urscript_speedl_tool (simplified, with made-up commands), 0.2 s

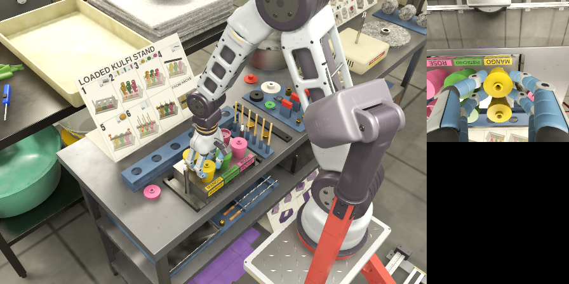R -16 875 789, 0 100 0, -71 0 -70, 35, tips 20 -25 146, 18 26 146, -18 25 146, -18 -25 145. Camera 992, 0 70 71, 100 0 0

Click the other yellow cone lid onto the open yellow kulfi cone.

speedl(in_tool([0.000, 0.000, -0.029, 0.00, 0.00, 0.00]), a=5)
rq_move(185)
set_thumb([0.000, -0.013, 0.003])
set_index([0.000, 0.015, 0.005])
set_middle([0.000, 0.016, 0.003])
set_ring([0.000, -0.014, 0.005])
